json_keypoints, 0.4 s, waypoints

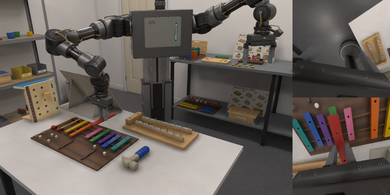R 374 -367 107, 0 -1 -100, -68 -74 0, 23. L 537 353 401, 0 0 -100, 0 -100 0, 110. Base. Camera 1507 -284 643, -93 12 -36, 14 99 -3
{"right": {"points": [373.8, -366.6, 227.3, 388.6, -351.5, 107.2, 359.7, -383.0, 107.3]}, "left": {"points": [536.8, 353.1, 520.6, 536.7, 288.2, 400.5, 536.7, 418.2, 400.6]}, "base": [0.0, 0.0, 0.000]}

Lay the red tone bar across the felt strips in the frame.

{"right": {"points": [420.7, -217.7, 227.5, 428.4, -210.6, 107.6, 414.7, -225.2, 107.5]}, "left": {"points": [536.5, 353.2, 520.8, 536.4, 288.2, 400.8, 536.4, 418.2, 400.8]}}
